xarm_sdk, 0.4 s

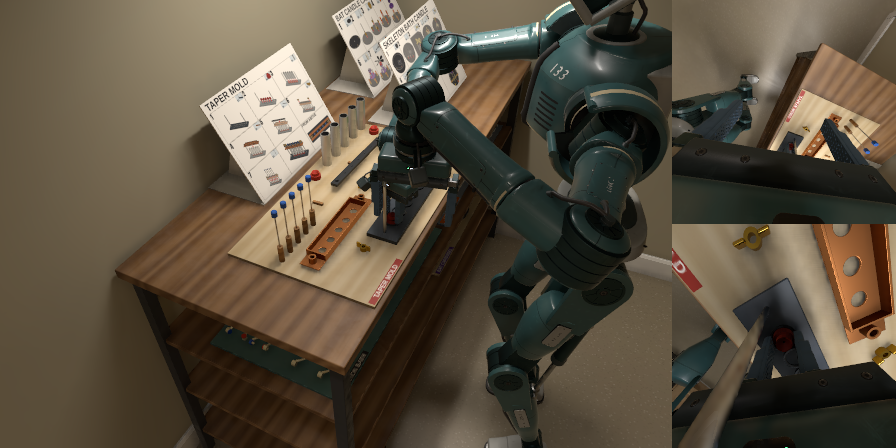R 427 52 901, 1 -1 -100, 87 -50 2, 28. L 350 349 1158, 0 0 -100, 100 -7 0, 110. Base. Camera 281 1065 1742, 21 -73 -65, -97 -23 -5
right.set_servo_cartesian([427.3, 51.6, 900.7, 179.1, 0.1, 59.9])
right.set_gripper_position(217)
left.set_servo_cartesian([349.7, 349.4, 1157.8, -180.0, 0.0, 86.1])
left.set_gripper_position(850)
base.move(0.0, 0.0, 0.0)

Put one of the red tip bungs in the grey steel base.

right.set_servo_cartesian([427.4, 51.9, 899.8, 179.0, 0.1, 59.9])
right.set_gripper_position(310)
left.set_servo_cartesian([349.9, 349.4, 1157.6, -180.0, 0.0, 86.1])
base.move(-0.1, 0.0, 0.0)
